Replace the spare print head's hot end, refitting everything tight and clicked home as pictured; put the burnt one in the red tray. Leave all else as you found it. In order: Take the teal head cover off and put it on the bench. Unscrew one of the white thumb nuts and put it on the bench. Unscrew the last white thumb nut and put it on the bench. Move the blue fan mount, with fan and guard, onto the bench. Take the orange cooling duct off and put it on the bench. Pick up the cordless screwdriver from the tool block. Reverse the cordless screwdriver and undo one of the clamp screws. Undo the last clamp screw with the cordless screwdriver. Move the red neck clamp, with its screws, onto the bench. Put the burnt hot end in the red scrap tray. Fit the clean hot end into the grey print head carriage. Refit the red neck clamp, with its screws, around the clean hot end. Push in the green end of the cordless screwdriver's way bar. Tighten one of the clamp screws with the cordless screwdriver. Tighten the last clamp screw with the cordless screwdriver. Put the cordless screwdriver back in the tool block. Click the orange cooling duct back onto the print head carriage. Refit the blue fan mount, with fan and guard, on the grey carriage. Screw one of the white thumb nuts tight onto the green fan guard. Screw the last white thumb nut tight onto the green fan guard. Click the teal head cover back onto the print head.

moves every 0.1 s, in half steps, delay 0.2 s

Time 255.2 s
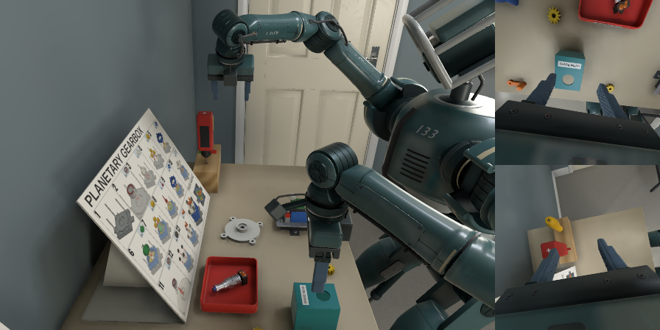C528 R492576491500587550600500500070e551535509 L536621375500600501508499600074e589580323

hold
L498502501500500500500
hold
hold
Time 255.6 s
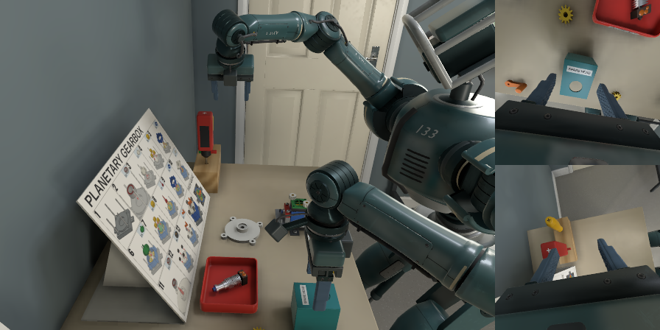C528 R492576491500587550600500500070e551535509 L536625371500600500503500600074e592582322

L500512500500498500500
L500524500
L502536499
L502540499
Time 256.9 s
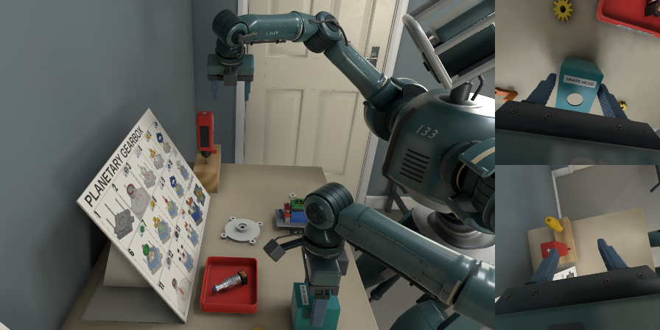C528 R492576491500587550600500500070e551535509 L536635372500600500502500600074e592585321

hold
L500498500
L500486500
L500472500500500500496
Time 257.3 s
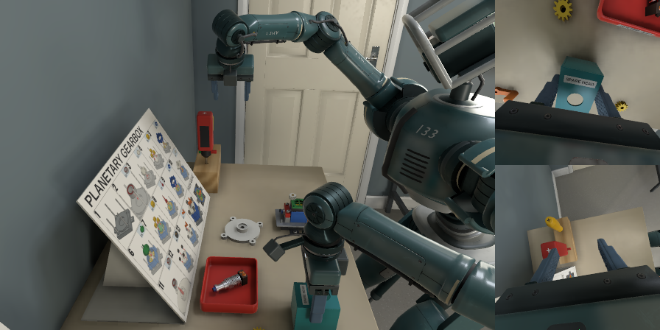C528 R492576491500587550600500500070e551535509 L536635372500600500502500600059e592585321

L500450503e498476501
L499432508
L498418525
L498414544
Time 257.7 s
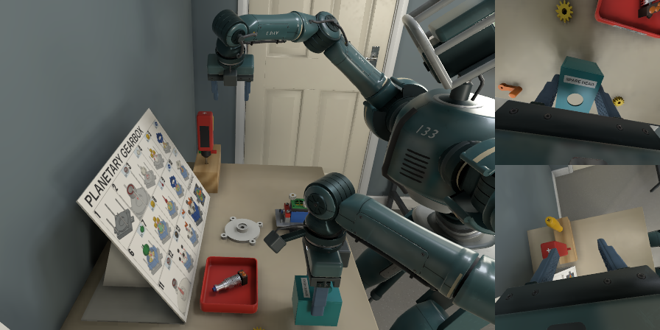C528 R492576491500587550600500500070e551536509 L536629372500600500502500600059e592583322

L496424564
L496440579
L496458592
L497472599
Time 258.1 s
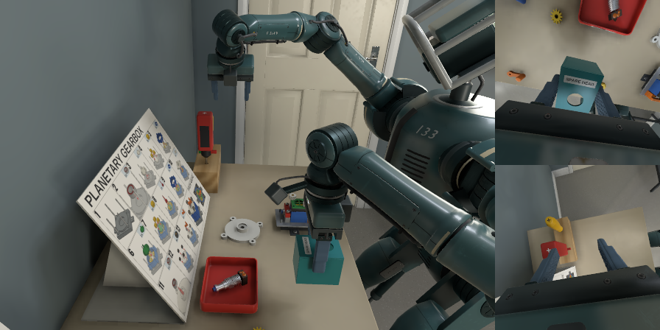C528 R492576491500587550600500500070e551536509 L536611381500600500502500600059e583576326

L497484602e440472556
L497492602e442474562
L497498602501500502500e443480569
L497504605e445484575
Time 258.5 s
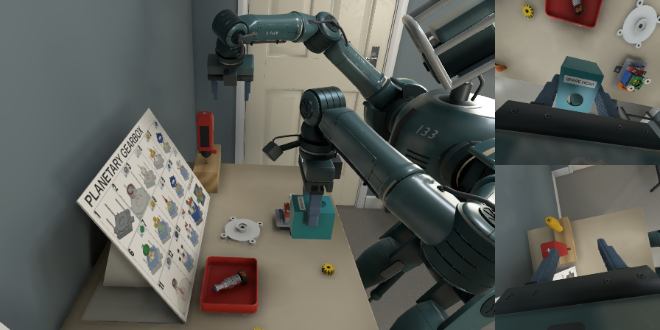C528 R492576491500587550600500500070e551536509 L535604402501600499502501600059e569569338

L495508603e451486578
L497510602
L498514593
L499522579
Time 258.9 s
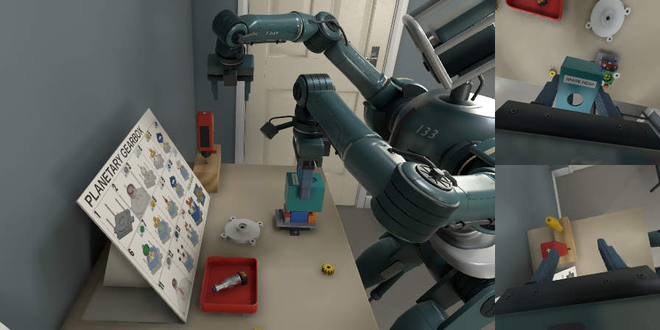C528 R492576491500587550600500500070e551536509 L535605425501600499502500600059e557565355

L498528557
L498532538
L498528520
L500518506
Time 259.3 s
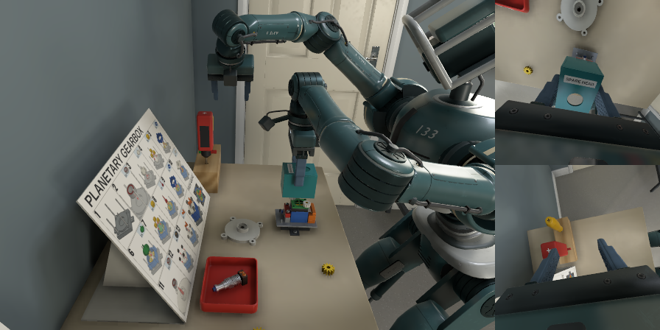C528 R492576491500587550600500500070e551536509 L535609443500600500502500600059e550566370

L500510500
hold
hold
hold
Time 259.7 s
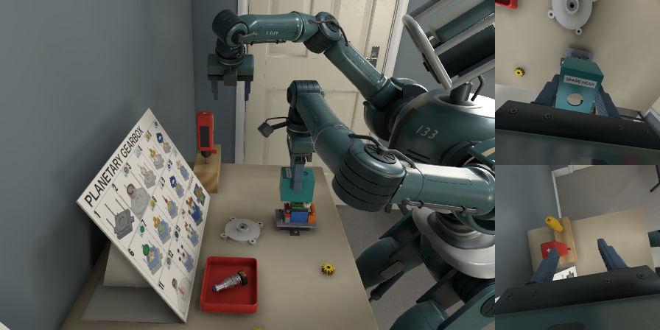C528 R492576491500587550600500500070e551536509 L535614445500600500502500600059e549568372

L502500499500502500490
hold
L502506499
L500514500
L500520500
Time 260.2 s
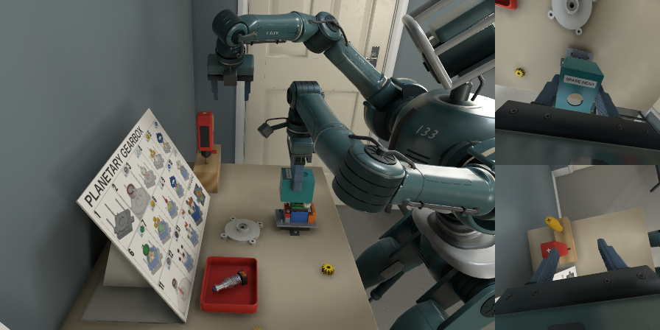C528 R492576491500587550600500500070e551536509 L535614445500600500503500600058e549568372

L500524500
L502534499
L500542500
L500542500
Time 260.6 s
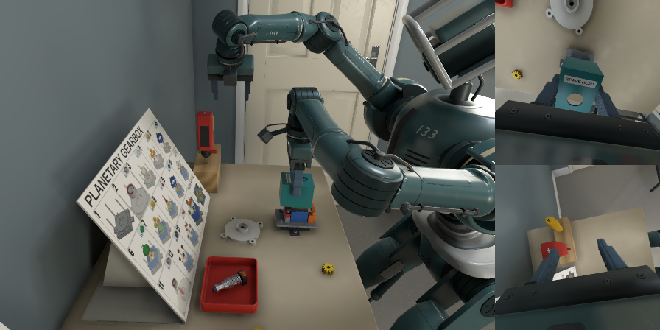C528 R492576491500587550600500500070e551536509 L535618445500600500503500600058e549570371

L500536500
L500528500
L499520498
L500518500
